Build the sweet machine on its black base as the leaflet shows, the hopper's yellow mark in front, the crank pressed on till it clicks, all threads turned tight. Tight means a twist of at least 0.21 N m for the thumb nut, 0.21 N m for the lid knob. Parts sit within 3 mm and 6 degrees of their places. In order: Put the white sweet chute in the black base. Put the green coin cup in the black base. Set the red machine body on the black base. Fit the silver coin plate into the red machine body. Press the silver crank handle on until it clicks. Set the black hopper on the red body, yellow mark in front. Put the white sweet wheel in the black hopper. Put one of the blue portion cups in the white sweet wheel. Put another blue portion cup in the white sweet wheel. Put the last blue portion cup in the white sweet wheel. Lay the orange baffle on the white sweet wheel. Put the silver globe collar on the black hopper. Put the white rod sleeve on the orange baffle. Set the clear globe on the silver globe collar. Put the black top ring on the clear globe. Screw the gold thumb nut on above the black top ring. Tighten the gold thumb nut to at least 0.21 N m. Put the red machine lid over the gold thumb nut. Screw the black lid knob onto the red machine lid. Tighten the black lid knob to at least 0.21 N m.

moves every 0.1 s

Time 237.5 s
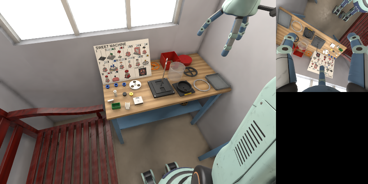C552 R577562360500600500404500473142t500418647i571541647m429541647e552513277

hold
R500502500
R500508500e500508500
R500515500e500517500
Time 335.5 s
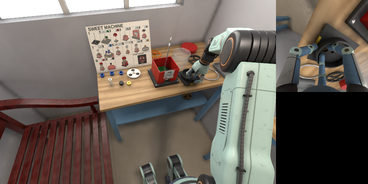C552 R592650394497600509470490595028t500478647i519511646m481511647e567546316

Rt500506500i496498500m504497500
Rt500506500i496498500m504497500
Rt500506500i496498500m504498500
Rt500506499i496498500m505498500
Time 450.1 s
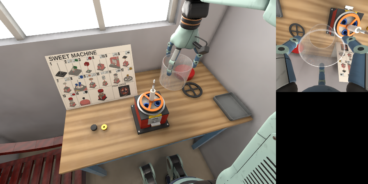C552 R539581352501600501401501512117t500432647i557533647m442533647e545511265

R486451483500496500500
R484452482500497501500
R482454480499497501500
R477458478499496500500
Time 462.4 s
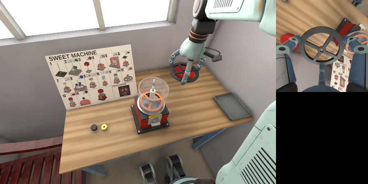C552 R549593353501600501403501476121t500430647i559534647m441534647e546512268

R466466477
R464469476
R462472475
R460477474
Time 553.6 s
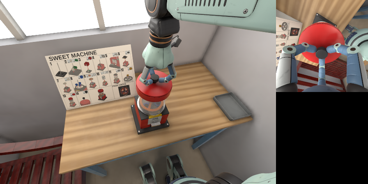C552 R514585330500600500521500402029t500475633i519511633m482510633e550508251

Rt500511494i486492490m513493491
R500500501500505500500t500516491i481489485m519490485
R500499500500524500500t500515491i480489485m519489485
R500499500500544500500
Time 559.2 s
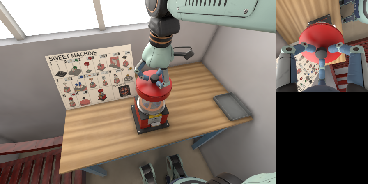C552 R514585330500600500452500412037t500473633i523513632m477513633e550508251

R500500500500444500500
R500500500500448500500t500505500i496498500
R500500500500467500500t500499500i495497500m505497500
Ri498498500m501500500
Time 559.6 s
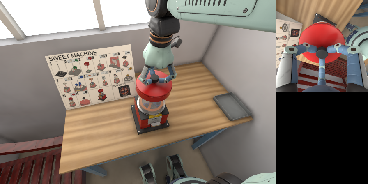C552 R514585330500600500519500402028t500477633i519512633m481510633e550508251

Rt500505496i492495494m509496494
Rt500512493i484491488m516492488
R500500500501504500500t500513492i484490487m517491487
R500500500501523500500t500511494i484490489
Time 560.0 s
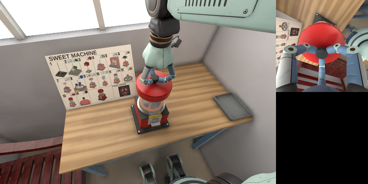C552 R514585330500600500518500402025t500478631i518510632m483509632e550508251

R500499500500544500500
R500499500500554500500t500512493i483490488m516491488
R500499500500556500500t500514492i481489486m518489486
R501499500500556501500t500515490i479488483m520488483
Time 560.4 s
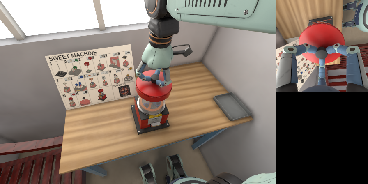C552 R514585330501600501448501415024t500478632i517510632m483509631e550508251

R501499500500555501500t500516490i478488483m521488483
R501499499500555500500
R501499499500557500500i479487483
R501499499500556501500
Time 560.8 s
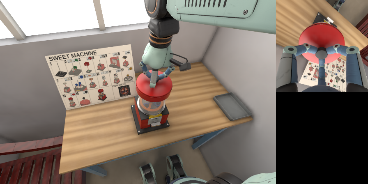C552 R514585330501600501402501481024t500479631i516511631m483509631e550508251

R501499499500555501500
R501499499500555501500
R500499498500556501500
R500499498500556500500
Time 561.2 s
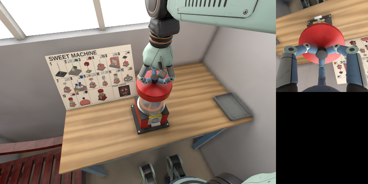C552 R514585330500600501420500560024t500479631i516511631m483509631e550508251

R500499498500556500500
R500499498500557501500
R500499498500556501500
R500499498500556501500
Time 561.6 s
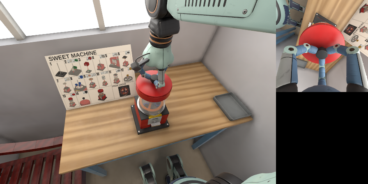C552 R514585330500600500490500600024t500479631i516511632m483510631e550508251

R499499498500556500500
R499499498500556500500
R499499498500556500500
R499499498500556501500
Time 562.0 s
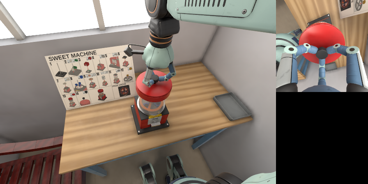C552 R514585330501600500567500574024t500479631i517511632m483510631e550508251

R499499498500556501500
R499499499500555500500
R498499499500555500500
R498499500500556500500
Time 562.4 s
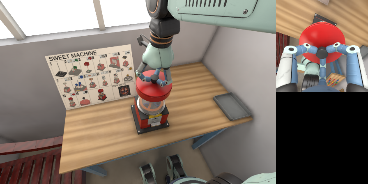C552 R514585330500600500599500511024t500479631i519509632m485512631e550508251

R499498500500557500500i475490482m518484483
R499498501500557500500
R500498501500553500500i472495481m514481484
R500498501500535500500
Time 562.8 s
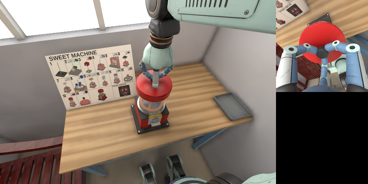C552 R514585330500600500570500428025t500479631i522503632m490515631e550508251

R500500500500490500500t500515490i470499481m512478483
R500500499
Ri471500482m512476483
hold
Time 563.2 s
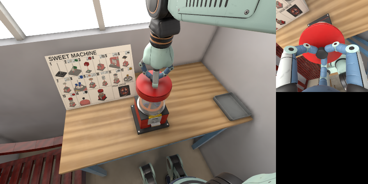C552 R514585330500600500576501435024t500479631i519506632m487514632e550508250

hold
R500500499500500500500
Ri473499482m514476482
R499500499
Ri473500482m514475481
Rt500513492i477499486m513479485
Rt500505497i491498496m505491496
Rt500499500i501500500m500500501
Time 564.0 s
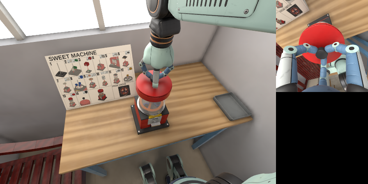C552 R514585330500600500576501435025t500478632i520505632m486514632e550508251

Rt500497500i502502500m498501500
Rt500495500i503504500m496502500
Rt500488503i509509501m486504501
Rt500490502i510510501m485503501
